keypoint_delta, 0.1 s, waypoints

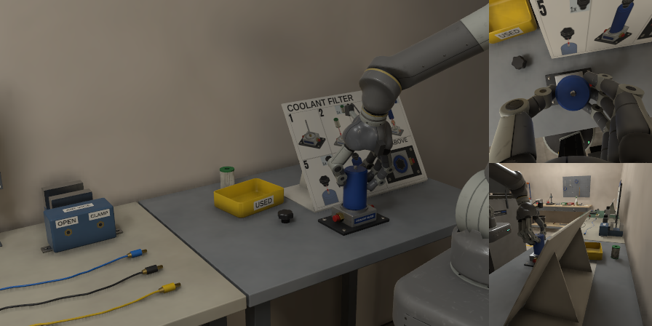R 256 485 1332, -12 92 37, 95 0 32, 52, tips 0 -34 175, 30 31 177, 0 41 178, -30 31 177. Camera 607, -1 31 95, 100 3 0

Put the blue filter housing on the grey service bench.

R501467500515500506487500496t500520493i500492499m500483497r500492499
